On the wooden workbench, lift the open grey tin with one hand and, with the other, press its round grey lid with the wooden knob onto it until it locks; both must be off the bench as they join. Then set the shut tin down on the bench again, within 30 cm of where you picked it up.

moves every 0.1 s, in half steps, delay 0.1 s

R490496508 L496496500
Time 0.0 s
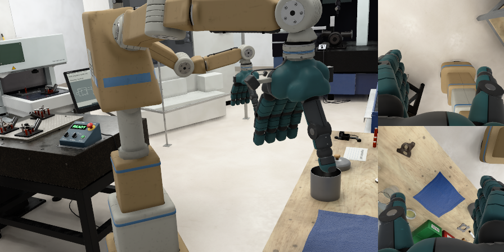C517 R551575439500600500469500595156t500404681i543593684m514593684r486593684l457593684e484508491 L567631737499600500531500405156t500597680i543407683m514407683r486407683l457407683e486570719

R494500516500492500500t500504500i500495500m500495500r500495500l500495500
R503506532500480500500
R511514552498466500500t500504500
R521520570500452500500t500504500i500496500m500496500r500496500l500496500
R527524580500444500500i500496500m500496500r500496500l500496500
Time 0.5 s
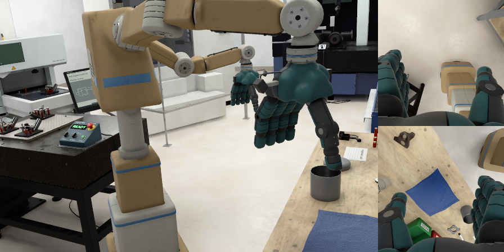C517 R555579446499600499451501587154t500408681i543588684m514588684r486588684l457588684e484506491 L567631736499600500531500405156t500597680i543407683m514407683r486407683l457407683e486570719

R529526580500444498500t500503500
R529524578500444498500t500503499
R529524576500442500500t500504501i500499500m500499500r500499500l500499500
R531524576500442500500t500500499
R531526576502444498500t500503501i500499500m500499500r500499500l500499500
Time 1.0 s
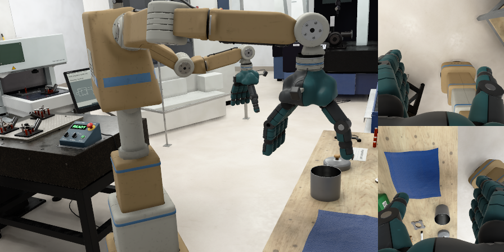C517 R566587467499600497413501549145t500413681i543584684m514584684r486584684l457584684e485511490 L567631736499600500531500405156t500597680i543407683m514407683r486407683l457407683e486570719

R533526577502444498500t500509503i500496501m500496501r500496501l500496501
R533526575500444500500t500501500i500501500m500501500r500501500l500501500
R533526575500444500500t500505501i500499500m500499500r500499500l500499500
R533526575500444498500t500507501i500498500m500498500r500498500l500498500
R533526573500444498500t500506501
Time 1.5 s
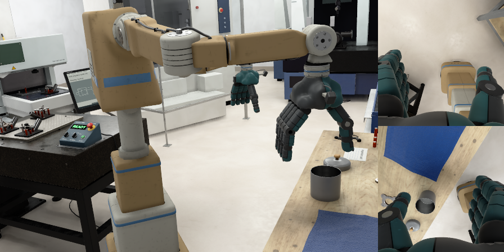C517 R577595487500600497400500497140t500417682i543582684m514582684r486582684l457582684e492529493 L567631737499600500531500405156t500597680i543407683m514407683r486407683l457407683e486570719

R533526573500444500500t500495498i500502499m500502499r500502499l500502499
R535526573500444500500
R537528573498444498500
R531524568498450498500
R525518556500460500500
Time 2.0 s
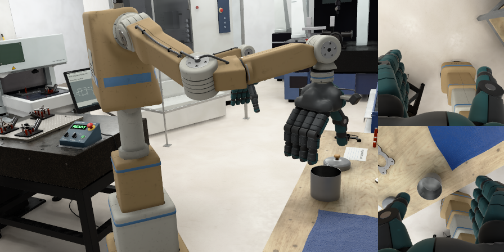C517 R587603505501600497414499449142t500415681i543583684m514583684r486583684l457583684e502547503 L567631737499600500531500405156t500597680i543407683m514407683r486407683l457407683e486571719

R517512540500470500500
R510508528500478498500
R504502518500488498500
hold
R496496502500500500500
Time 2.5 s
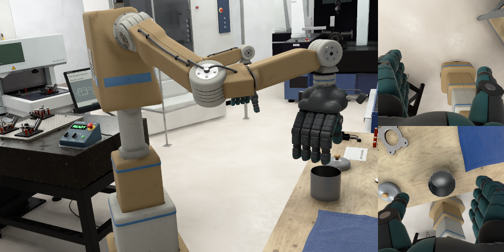C517 R592607515501600496431498428144t500414681i543583683m514583683r486583683l457583683e508554510 L567631737499600500531500405156t500597680i543407683m514407683r486407683l457407683e486571719

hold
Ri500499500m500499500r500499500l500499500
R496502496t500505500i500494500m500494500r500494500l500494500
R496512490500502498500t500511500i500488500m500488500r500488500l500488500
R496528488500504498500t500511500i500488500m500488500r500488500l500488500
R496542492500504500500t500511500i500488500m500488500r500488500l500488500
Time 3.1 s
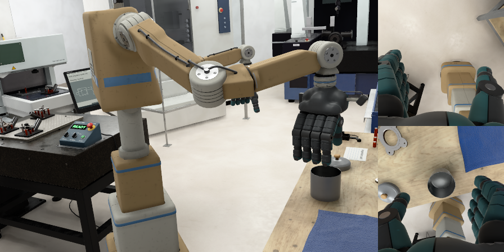C517 R592609514501600496430498428135t500417681i543578684m514578684r486578684l457578684e507554510 L567631737499600500531500405156t500597680i543407683m514407683r486407683l457407683e486571719

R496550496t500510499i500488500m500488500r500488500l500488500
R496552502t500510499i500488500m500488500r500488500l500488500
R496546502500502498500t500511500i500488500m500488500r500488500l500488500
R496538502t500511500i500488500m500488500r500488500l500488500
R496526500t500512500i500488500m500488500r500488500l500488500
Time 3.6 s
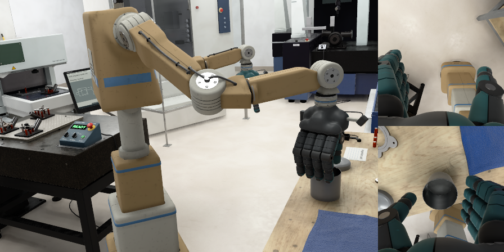C517 R592623513501600497429499430103t500432680i543560684m514560684r486560684l457560684e507561514 L567631736499600500531500405156t500597680i543407683m514407683r486407683l457407683e486571719

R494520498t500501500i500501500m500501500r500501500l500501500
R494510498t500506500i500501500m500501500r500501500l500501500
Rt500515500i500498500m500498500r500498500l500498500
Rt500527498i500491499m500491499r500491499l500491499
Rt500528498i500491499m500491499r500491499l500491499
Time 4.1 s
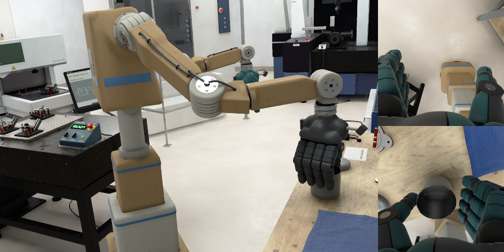C517 R592628513502600497429499430091t500438680i543554684m514554684r486554684l457554684e506563515 L567631737499600500531500405156t500597680i543407683m514407683r486407683l457407683e486571719

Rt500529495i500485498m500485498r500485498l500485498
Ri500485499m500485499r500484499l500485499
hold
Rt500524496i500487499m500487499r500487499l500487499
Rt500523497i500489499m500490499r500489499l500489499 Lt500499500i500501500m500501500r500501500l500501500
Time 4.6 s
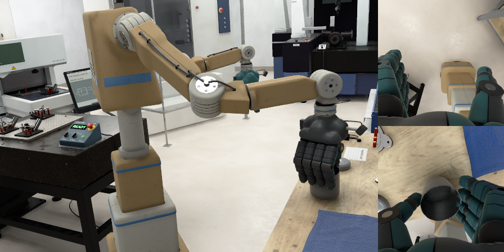C517 R592628513502600497429499430077t500445680i543548683m514548683r486548683l457548683e506563515 L567631736499600500531500405156t500597680i543407683m514407683r486407683l457407683e486571719

R500482502t500522498r500490499 L496502490496506498500t500495500i500505500m500505500r500505500l500505500
R506460506500498498500t500521498i500490499m500491499l500490499 L496512474488514498500t500495500
R518434520502494496500 L495522452480526494500t500495500i500505500m500505500r500505500l500505500
R527414536504488496500 L495526434472536490500t500496500i500505500m500505500r500505500l500505500
R533416557506480496500t500521498r500491499 L493528424468540489500t500496500i500505500m500505500r500505500l500505500
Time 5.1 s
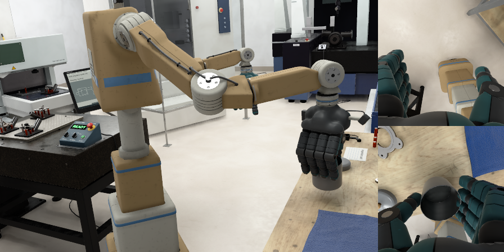C517 R594621514503600498430500429077t500445680i543548683m514548683r486548683l457548683e508560514 L567634730501600492520492402154t500592681i543412684m514412684r486412684l457412684e485572718

R535434575508474496500 L493524420466540487500t500499500i500499500m500499500r500499500l500499500
R535458591510468496500 L493518418464540483500t500494502i500502501m500502501r500502501l500502501
R536470597508466496500 L493514418464538481500t500499500i500501500m500501500r500501500l500501500
R534478601508466494500 L491508418464536477500t500497501
R530484602508466494500 L493500420466532475500t500491503i500504501m500504501r500504501l500504501
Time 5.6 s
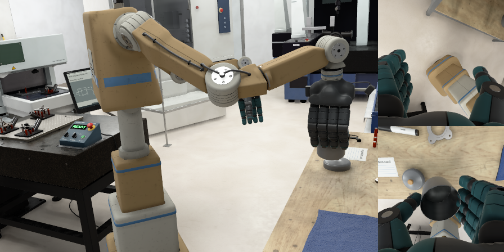C517 R606606538506600506453508412077t500445680i543548683m514548683r486548683l457548683e519558524 L567641706506590457476459412145t500587682i543416684m514416684r486416684l457416684e481577716

R526488604508464494500 L491496422466530471500t500484504i500507502m500507502r500507502l500507502
R522490606506466494500 L493490426464530469500t500486503i500506501m500506501r500506501l500506501
R518490608506466494500 L491486428463526467500t500491501i500503500m500503500r500503500l500503500
R516490608506466492500 L495480432465522465500t500509496i500496498m500496498r500496498l500496498
R514490606506466492500 L495476436465520463500t500513495i500494498m500494498r500494498l500494498
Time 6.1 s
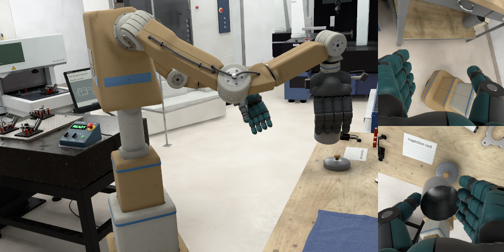C517 R613604567507599514486515402077t500445680i543548683m514548683r486548683l457548683e528561541 L566639685513568428441447439126t500574685i543422685m514422685r486422685l457422685e477583714

R512488606504466492500 L497470442465516459500t500512496
R508488608504466492500 L495468448465512457500
R502486610504468494500 L497464454467508457500
R498486608502468494500 L499460462469502456500
R498484608502466492500 L501458468469498454500
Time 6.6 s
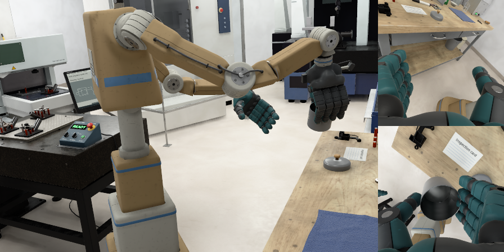C517 R616603593507598520515518403077t500445680i543548683m514548683r486548683l457548683e533563559 L567632671523539411417460461143t500585681i543417683m514417683r486417683l457417683e472588711

R494484608502466490500 L502458478469494454500
R490482608502468490500 L502456484471490454500
R486480606502468492500 L504456494475484454500
R482478606502466492500 L504456502475480454500
R478478606502466490500 L506460512477474456500
